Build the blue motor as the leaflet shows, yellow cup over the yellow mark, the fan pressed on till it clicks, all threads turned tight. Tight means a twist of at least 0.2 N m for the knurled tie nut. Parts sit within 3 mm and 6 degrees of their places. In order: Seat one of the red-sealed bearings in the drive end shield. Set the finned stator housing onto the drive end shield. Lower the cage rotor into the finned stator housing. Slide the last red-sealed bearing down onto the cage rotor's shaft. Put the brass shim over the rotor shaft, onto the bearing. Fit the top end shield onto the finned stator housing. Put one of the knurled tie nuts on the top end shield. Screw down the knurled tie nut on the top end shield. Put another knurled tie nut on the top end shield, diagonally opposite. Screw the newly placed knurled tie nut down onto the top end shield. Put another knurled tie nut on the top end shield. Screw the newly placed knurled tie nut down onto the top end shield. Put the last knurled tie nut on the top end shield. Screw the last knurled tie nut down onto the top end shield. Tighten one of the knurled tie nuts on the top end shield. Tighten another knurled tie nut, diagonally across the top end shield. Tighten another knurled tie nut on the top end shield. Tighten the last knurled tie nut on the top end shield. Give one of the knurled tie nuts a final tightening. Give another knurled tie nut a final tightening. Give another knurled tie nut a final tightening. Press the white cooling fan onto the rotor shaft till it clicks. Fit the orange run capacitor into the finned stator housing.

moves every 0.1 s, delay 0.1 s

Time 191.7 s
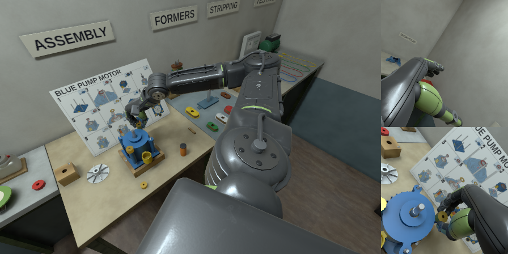C545 R447614368496600501411496545015t513532624i525561626m506562625r490543556l478541551e546553357 L372504197424517563565529570096t515512623i521394624m504394625r487393622l472396602e444524114 E435545

R501499500499546498500t504520493i497488496m500490496
R501499500500551499500t503516495i497490497m500493497
R501499500500554500500t502514496i497491497m500494498
R501499500500555500500t502513496i497492497m500495498e446492505
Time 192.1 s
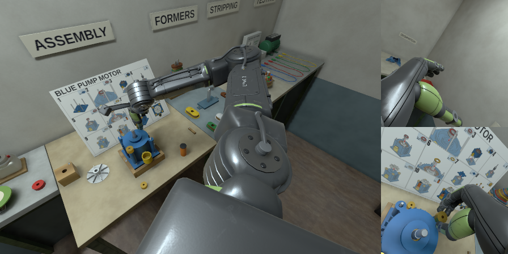C545 R447614368499600500458500591016t514530624i525561626m506562625r490543556l478541551e533550360 L372504197424517563565529570096t515512623i521394624m504394625r487393622l472396602e444524114 E435545

R501499500499556499500
R501499499500552499500t502517495i498491497e453495498
R501498499500532499500t503523492i498489496m500492497
R502498499500511500500t505529489i498485495m499488495
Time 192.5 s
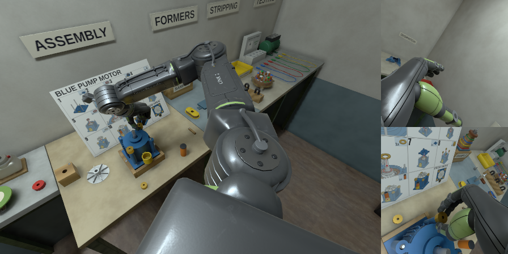C545 R447615368499600499536501593017t514530624i524561625m506562625r490543556l478541551e511548361 L372504197424517563565529570096t515512623i521394624m504394625r487393622l472396602e445524114 E435545

Rt505530488
R502498499500500500500t505529488i497485494
Rt504527489m500489495
Rt503519494i497490497m500492497
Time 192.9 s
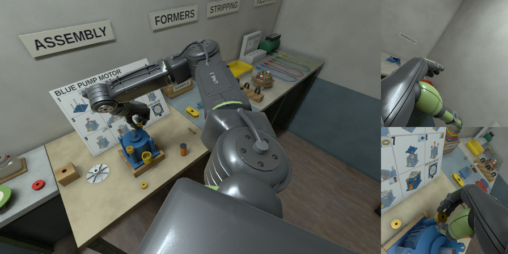C545 R447614368499600499545501589015t514531624i525561626m505561625r490543556l478541551e508547360 L373504197424516563565529570096t515512623i521394624m504394625r487393622l472396602e445524114 E435545

R501498499500497500500t501507498i500496499m500497499
R501499499500491500500t500499500i501501500m500501500
R501499500499472500500t500497500i501502500m500503500
R501499500499453500500t499496500i500504500m500505500
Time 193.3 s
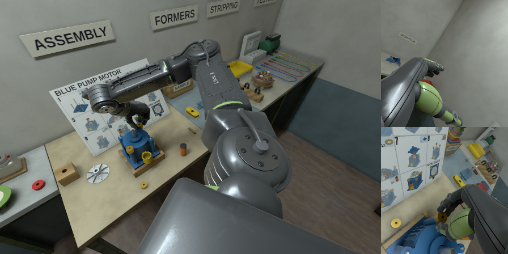C545 R447614368499600499540501592018t515529624i525562626m505562625r490543556l478541551e510547360 L373504197424517563565529570096t515512623i521394624m504394625r487393622l472396602e445524114 E435545

R501499500500444501500
R501499500500444501500m500502500
R501499500500446501500i500502500r500500503l500500502
R501498499501448502500i499502500m501500500r500499504l500499503
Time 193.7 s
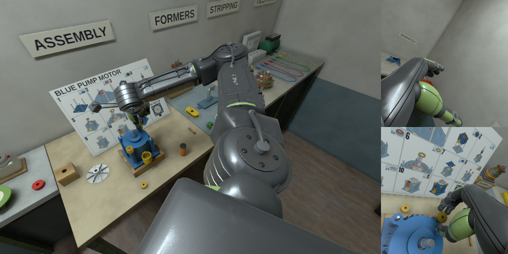C545 R447614368500600499466501594025t514526624i525566626m505567625r490543556l478541551e529550361 L372504197425516564565529570096t515512623i521394624m504394625r487393622l472396602e444524114 E435545

R501498499502454503500t501501500m501501500r500498507l500498506
R501499500502460503500
R501500500501463503500r499500503l500500503
R501499501501465503500r500500502l501500502
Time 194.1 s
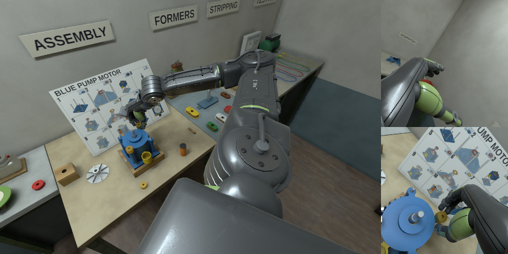C545 R447614368497600502414497551026t515526624i524568626m506567625r490541562l478539556e545553357 L372504197424516563565529570096t515512623i521394624m504394625r487393622l472396602e444524114 E435545

R501499501500468503500r500500502
R501499501500469503500r500499503
R500499501500469502500l500500501
R500499500500467501500
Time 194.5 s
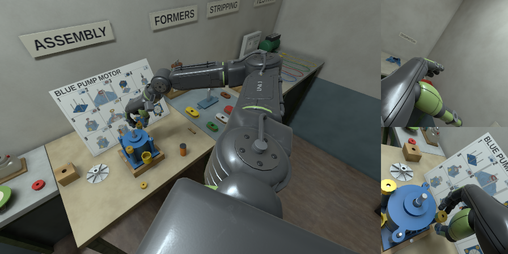C545 R447613369492600500400492504026t515527624i524568626m506567625r490541565l479539558e548553356 L372504197424516563565529570096t515512623i521394624m504394625r487393622l472396602e444524114 E435545

R500499499500465501500
R499499499500464501500
R499499499500458501500e463495510
R499499500500450500500
